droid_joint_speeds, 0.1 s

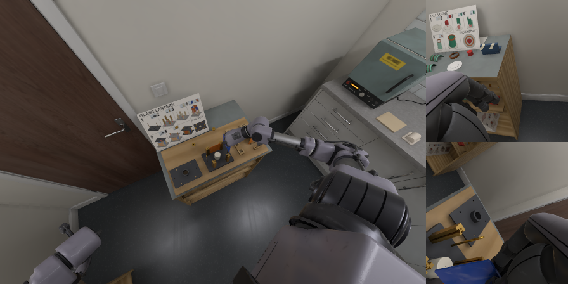R joints -23 54 117 71 -44 -70, 402 -381 1098, 42 -11 -90, 30 95 2, 0, tips 15 41 124, 21 53 126, 5 53 125, -12 43 55, -28 41 51. L joints 11 19 113 161 112 -82, 480 360 1160, 34 1 -94, 20 -98 6, 96, tips 15 12 123, 26 -105 124, 5 -106 125, -16 -106 122, -40 -102 103. Torso joints 728. Base. Camera 204 -46 1822, 32 -34 -88, -73 -69 0

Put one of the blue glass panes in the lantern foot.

[0.05, -0.13, -0.04, -0.06, -0.08, -0.05, 1.00, 0.000, 0.000, 0.000, 0.000, 0.000, 0.000, 0.000, 0.000, 0.000, 0.000, 0.000, 0.000, 0.000, 0.000, 0.000, 0.01, 0.00, -0.01, 0.00, 0.00, 0.00, 0.00, 0.000, 0.000, 0.000, 0.000, 0.000, 0.000, 0.000, 0.000, 0.000, 0.000, 0.000, 0.000, 0.000, 0.000, 0.000, 0.000, 0.000, 0.000, 0.00]
